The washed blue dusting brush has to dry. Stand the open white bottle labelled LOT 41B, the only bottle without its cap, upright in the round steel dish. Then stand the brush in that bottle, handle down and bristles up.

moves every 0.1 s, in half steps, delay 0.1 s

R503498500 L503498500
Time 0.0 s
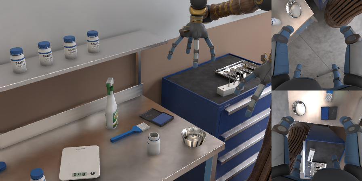C527 R569655640494600493498507600195t500390679i609500679m500609679r391500679e604625736 L624661535490599506570503572196t500610679i610500679m500390679r390500679e707611462

R503494500 L503494500
R503482500e496484498 L503482500e499484501
R504466502e499468499 L504466499e500468500
R506452500e496456498 L506454500e500456500
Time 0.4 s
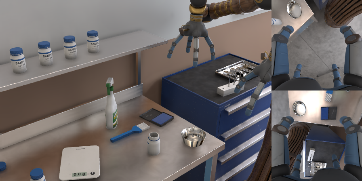C527 R569652640494600493498507600195t500390679i609500679m500609679r391500679e603624736 L624658535490599506570502572196t500610679i610500679m500390679r390500679e706610462

R506444500e490450498 L506446500e497452500
R503450500e493452498 L503450500e497456500
R503456500e496458498 L503456500e499458501
R503458500e497460497 L503460500e499460501
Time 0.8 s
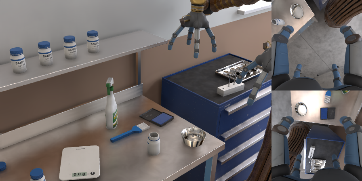C527 R569641640494600493498506600195t500390679i609500679m500609679r391500679e603613736 L624648535490599506570502572196t500610679i610500679m500390679r390500679e706600462

R503456500e496458498 L503458500e499458501
R503456500e496458498 L503458500e499458501
R506460500e499460499 L506460500e500460500
R506472500e503470497 L506472500e501466501
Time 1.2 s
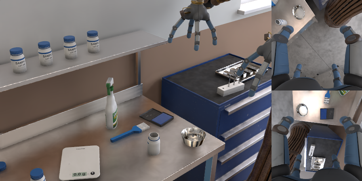C527 R569632640494600493498506600195t500390679i609500679m500609679r391500679e603604736 L624638535490599506570502572196t500610679i610500679m500390679r390500679e706590462

hold
L503496500
R503498500
hold
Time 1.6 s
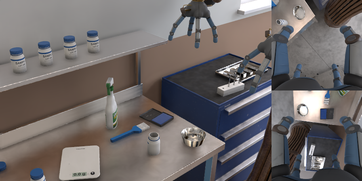C527 R570630640494600493498507600195t500390679i609500679m500609679r391500679e604601736 L624636535490599506570502572196t500610679i610500679m500390679r390500679e707586462

hold
Rt500501499i499500499m500499499r501500499
Rt500515504i482500505m500482505r518500505
Rt500529508i481500505m500481505r519500505
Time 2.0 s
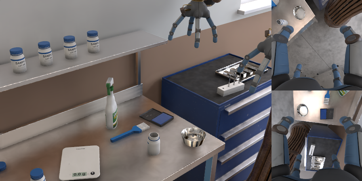C527 R569630640494600493498507600195t500392679i608500679m500608679r392500679e604600736 L624636535490599506570502572196t500610679i610500679m500390679r390500679e707586462

Rt500529506i481500504m500481504r519500504
Rt500522503i481500503m500481503r519500503
Rt500513500i481500502m500481502r519500502
Rt500511499i481500501m500481501r519500501
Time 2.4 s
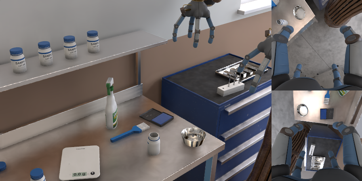C527 R569630640494600493498507600137t500426686i582500685m500582685r418500685e604600736 L624636535490599506570502572196t500610679i610500679m500390679r390500679e707586462

Rt500509498i484500500m500481500r516500500
Rt500510497i488500499m500481499r512500499
Rt500512496i491500498m500482498r509500498
Rt500512495i494500498m500482497r506500498
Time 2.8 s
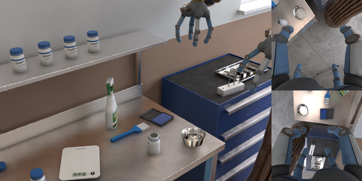C527 R569630640494600493498507600099t500439683i563500685m500558685r437500685e604600736 L624636535490599506570502572196t500610679i610500679m500390679r390500679e707586462

Rt500509496i494500498m500482496r506500498
Ri494500498m500482495r506500498
Ri494500497m500483494r506500497
Ri495500497m500483493r505500497
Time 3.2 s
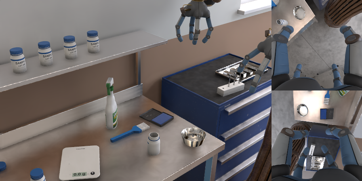C527 R569630640494600493498507600066t500450679i555500682m500536680r445500682e604600736 L624636535490599506570502572196t500610679i610500679m500390679r390500679e707586462

R506496500i496500497m500484492r504500497
Ri498500499m500484492r502500499
Rm500485491
Rm500486490
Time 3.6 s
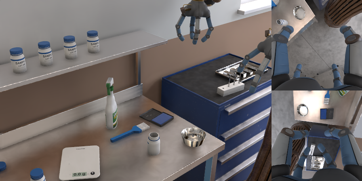C527 R570630640494600493498507600046t500450679i550500679m500515670r450500679e604600736 L624636535490599506570502572196t500610679i610500679m500390679r390500679e707586462

Rm500486490
R503500497m500487489
R499506490m500488489
R491516481m500488488
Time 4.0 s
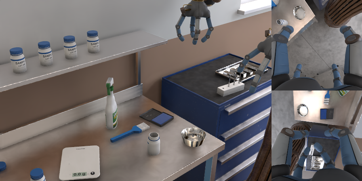C527 R569630640494600493498507600028t500450679i550500679m500498657r450500679e603600736 L624636535490599506570502572196t500610679i610500679m500390679r390500679e707586462

R481528468499500501500m500489488
R472540455496502501500m500490487e474532467
R462550442492504500500m500491487e474544458
R458556438489504500500m500491486e479546457
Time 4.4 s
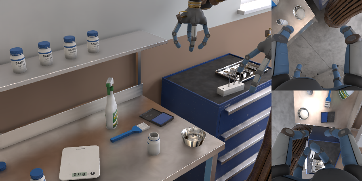C527 R564638631494599491500509600015t500450679i550500679m500485641r450500679e599604731 L624636535490599506570503572196t500610679i610500679m500390679r390500679e707586462

R457560433487504501500m500492486e482544457
R457560433487506501500m500493486e484544457
R458560435489506502500m500495488e486544456
R458562435487506504500m500498490e489544456
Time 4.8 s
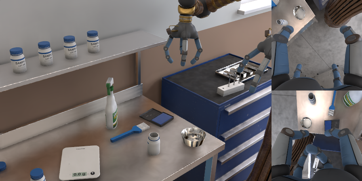C527 R553651617495599484504517599005t500450679i550500679m500475624r450500679e594613721 L624636535490599506570502572196t500610679i610500679m500390679r390500679e707586462

R457562433486504502500m500499493e492544456
R455562435486504502500m500500494e493542454
R457564436487506501500e494540453
R460564436487506501500e494538453
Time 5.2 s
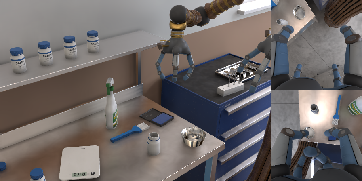C527 R543666602495597475507525597004t500450679i550500679m500474615r450500679e592622712 L624636535490599506570503572196t500610679i610500679m500390679r390500679e707586462

R460564436486506502500e496538452
R460566436487506504500e497538450
R461568438487506504500e499536449
R461570441486506502500e499534449
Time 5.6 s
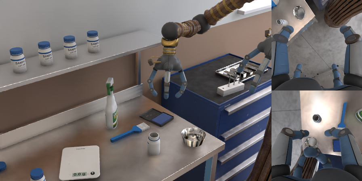C527 R534681588494594467511533594004t500450679i550500679m500474614r450500679e590630701 L624636535490599506570503572196t500610679i610500679m500390679r390500679e707586462

R462572442486506502500e500534448
R465574442487506501500e502532446
R469576447487506501500e503530448
R475574452489504502500e503528453
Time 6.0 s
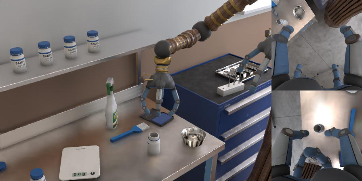C527 R525697574494591459515541590004t500450679i550500679m500474614r450500679e590637690 L624636535490599506570503572196t500610679i610500679m500390679r390500679e707586462

R483564464493504504500e503522459
R490550474496502504500e502516468
R496532484
R499516493
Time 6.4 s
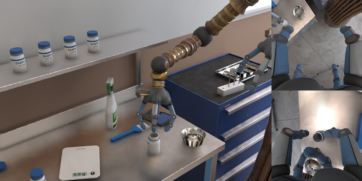C527 R522711567492589456516545588004t500450679i550500679m500474614r450500679e591641682 L624636535490599506570502572196t500610679i610500679m500390679r390500679e707586462

R501504499499502501500
hold
hold
hold
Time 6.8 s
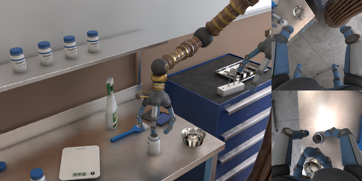C527 R521712566492589455516546587004t500450679i550500679m500474614r450500679e591642681 L624636535490599506570502572196t500610679i610500679m500390679r390500679e706586462

R503498500
hold
R501502499
R502510496
R502518493
R502524493
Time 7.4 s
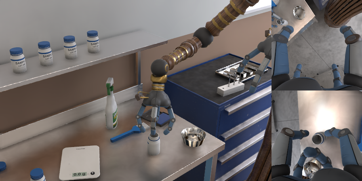C527 R521714566491589455516546587004t500450679i550500679m500474614r450500679e591642680 L624636535490599506570502572196t500610679i610500679m500390679r390500679e707586462

R500520494
R502514496
R503506497
hold
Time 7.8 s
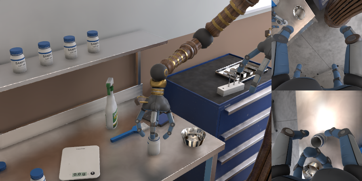C527 R520718564492589455516546587004t500450679i550500679m500474614r450500679e591643678 L624636535490599506570502572196t500610679i610500679m500390679r390500679e706586462

hold
Ri490500500r510500500
Ri493500502r507500502
Ri493500502r507500502
Ri492500501r508500501
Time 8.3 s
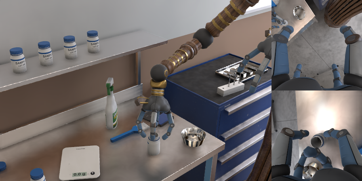C527 R521719564491589455516546587004t500450679i544500680m500474614r456500680e591643678 L624636535490599506570502572196t500610679i610500679m500390679r390500679e706586462

Ri490500499r510500499
Ri488500498r512500498
Ri490500498r510500498
hold
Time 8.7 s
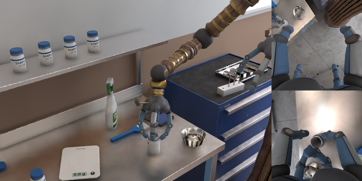C527 R521719564491589455516546587004t500450679i534500680m500474614r466500680e591643678 L624636535490599506570502572196t500610679i610500679m500390679r390500679e706586462

Ri494500499r506500499
Ri491500498r508500498
Ri488500496r511500496
Ri486500495r513500495
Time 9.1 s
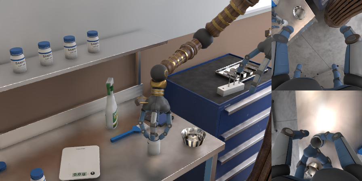C527 R521719564491589455516546587004t500450679i530500680m500474614r470500680e591643678 L624636535490599506570502572196t500610679i610500679m500390679r390500679e706586462

Ri493500497r508500497
R504488502i495500498r506500498
R507476502e497498497
R511458503e498496504
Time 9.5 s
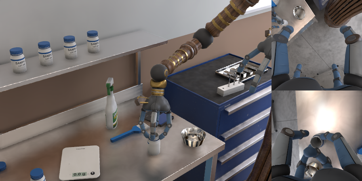C527 R521718564491589455516546587004t500450679i530500681m500474614r470500680e591643678 L624636535490599506570502572196t500610679i610500679m500390679r390500679e706586462

R520444506e500494514
R536430515500504500500e510498526
R554426523500508500500e526506533
R571434529500512500500e541512538
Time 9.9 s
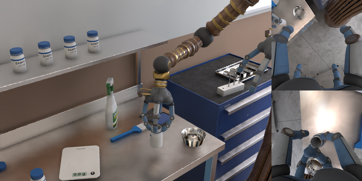C527 R525707566491589455517546587004t500450679i530500681m500474614r470500680e593642683 L624636535490599506570502572196t500610679i610500679m500390679r390500679e707586462

R581446534501514499500e551516537
R589458537501512499500e560518535
R592470537501512499500
R595484540500512497500
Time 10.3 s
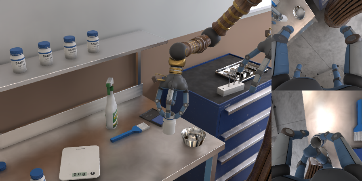C527 R541695573486589456525546585004t500450679i530500681m500474614r470500680e606646692 L624636535490599506570502572196t500610679i610500679m500390679r390500679e707586462

R595498540500512497500
R592516540501512499500
R585532535501512499500
R563546526503508497500
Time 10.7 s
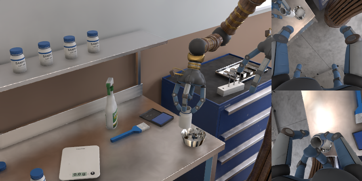C527 R560694582481588457534547582004t500450679i530500681m500474614r470500680e622648703 L624636535490599506570502572196t500610679i610500679m500390679r390500679e706586462

R540550517
R521542508500500497500
R510526502
R504512502
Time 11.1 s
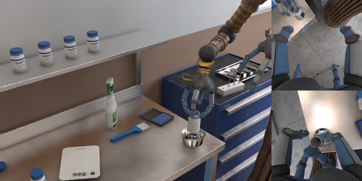C527 R569704586480589458537546581004t500450679i530500681m500474614r470500680e630647708 L624636535490599506570502572196t500610679i610500679m500390679r390500679e706586462

hold
hold
hold
R504506499
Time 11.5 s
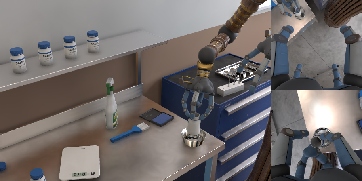C527 R570705586481589458537546581004t500450679i530500681m500474614r470500680e631647709 L624636535490599506570502572196t500610679i610500679m500390679r390500679e706586462

R504518499
R504532499
R504540502
R504538502
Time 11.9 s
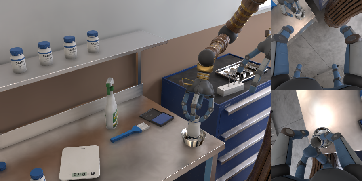C527 R570710586481589459537546581004t500450679i530500681m500474614r470500680e631648708 L624636535490599506570502572196t500610679i610500679m500390679r390500679e706586462

R503530500
R504520499
R503514500
R503506500
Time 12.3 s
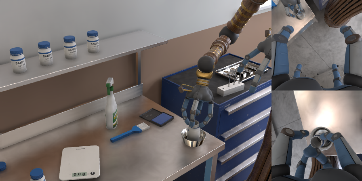C527 R570717586481589458537546581004t500450679i530500681m500474614r470500680e632648707 L624636535490599506570502572196t500610679i610500679m500390679r390500679e706586462

hold
hold
Ri503500500r497500500
hold
Ri503500500r497500500
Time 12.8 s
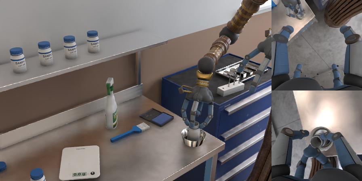C527 R570718586481589458537546581004t500450679i532499681m500474614r469500680e633648707 L624636535490599506570502572196t500610679i610500679m500390679r390500679e706586462

Ri503500500r497500500
Ri503500500r497500500
Ri503501500r497500500
Ri503501500r497500500
Ri503501500r497500500
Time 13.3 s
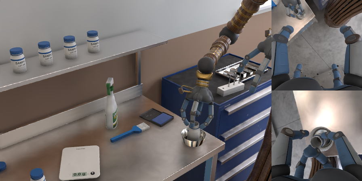C527 R570718586481589458537546581004t500450679i536499681m500474614r465500680e633648707 L624636535490599506570502572196t500610679i610500679m500390679r390500679e706586462

Ri503500499r497500499
Ri503500499r497500499
Ri503500499r497500499
Ri503500499r497500499
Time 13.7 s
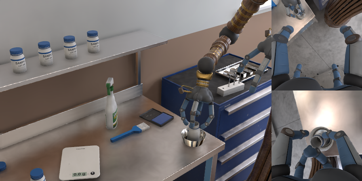C527 R570718586481589458537546581004t500450679i539500680m500474614r462500680e633648707 L624636535490599506570502572196t500610679i610500679m500390679r390500679e706586462

R503496500i509500499r491500499
R504488502i509500500r490500500
R504476504i507500500
R500458508
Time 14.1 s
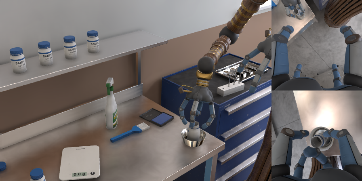C527 R570717586481589458537546581004t500450679i546500679m500474614r454500679e633648707 L624636535490599506570502572196t500610679i610500679m500390679r390500679e706586462

R493442512r499500500e484490509
R468434522500502500500e476488509
R440438532
R422456537500508500500
